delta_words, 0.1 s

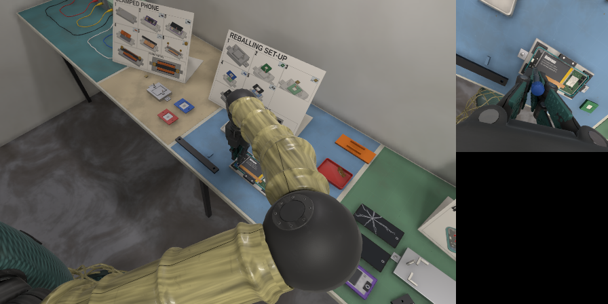R 34 762 540, 0 100 0, 85 0 -53, 8. Base. Camera 856, -1 81 58, 100 1 0

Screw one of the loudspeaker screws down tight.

R left 2 away 1 cw 10 close 2 B500500500
